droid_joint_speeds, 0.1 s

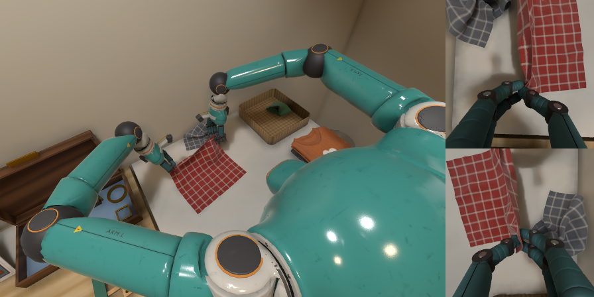R joints 98 32 -84 76 100 -69 63, 511 28 908, 0 21 -98, 100 1 0, 0, tips 0 -7 146, 12 5 148, -12 3 148. L joints 81 68 -77 93 -77 67 -142, 500 234 891, 0 -27 -96, -100 -1 0, 0, tips 0 6 145, 12 -2 147, -12 -3 147. Torso joints 474. Base. Camera 1 254 1545, 55 -27 -79, -53 -85 -8

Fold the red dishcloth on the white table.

[-0.21, 0.23, 0.12, 0.53, -0.08, 0.10, -0.29, 1.00, 0.000, 0.000, 0.000, 0.000, 0.000, 0.000, 0.000, 0.000, 0.000, -0.01, 0.37, -0.09, 0.79, -0.23, -0.19, 1.01, 1.00, 0.000, 0.000, 0.000, 0.000, 0.000, 0.000, 0.000, 0.000, 0.000, -0.002, 0.000, 0.000, 0.00]
